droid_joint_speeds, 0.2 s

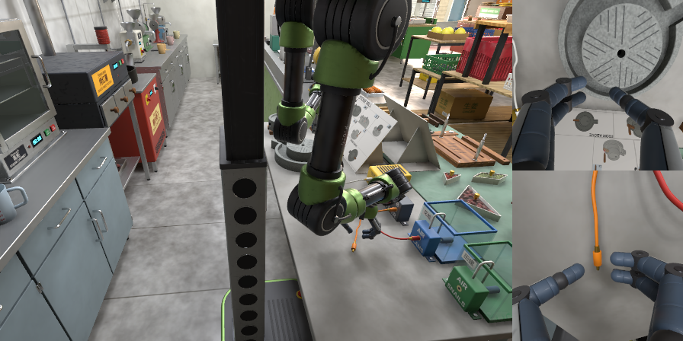R joints -30 -14 98 34 -106 60, 262 -47 53, 0 -1 -100, 90 -44 0, 30, tips 0 -24 130, 12 23 131, -12 23 131. L joints 54 -9 117 -23 -75 -145, 263 546 192, 0 0 -100, 0 100 0, 29, tips 0 24 145, 12 -22 147, -12 -22 147. Torso joints 741. Base. Camera -148 -756 764, 8 85 -52, 100 -10 -1

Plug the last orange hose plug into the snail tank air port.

[-0.02, -0.03, 0.00, -0.01, 0.07, 0.02, 0.77, 0.000, 0.000, 0.000, 0.000, 0.000, 0.000, 0.000, 0.000, 0.000, 0.00, 0.00, 0.00, 0.00, 0.00, 0.00, 0.77, 0.000, 0.000, 0.000, 0.000, 0.000, 0.000, 0.000, 0.000, 0.000, 0.000, 0.000, 0.000, 0.00]
